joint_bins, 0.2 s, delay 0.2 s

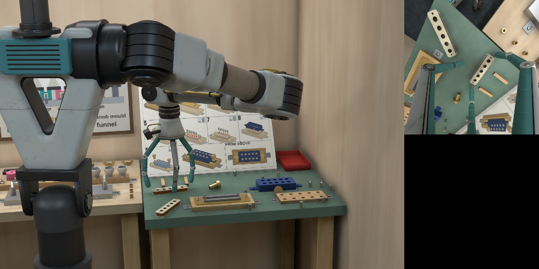R joints 61 45 -80 118 67 -90 49, 492 -151 32, 0 0 -100, 93 38 0, 100, tips 0 -27 200, 62 36 200, -61 36 200. Torso joints 439. Base. Camera -1154 -473 653, 95 13 -27, 13 -99 -3

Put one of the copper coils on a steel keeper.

128 128 128 128 128 128 128 147 128 128 128 128 128 128 128 128 128 128 128 128 128
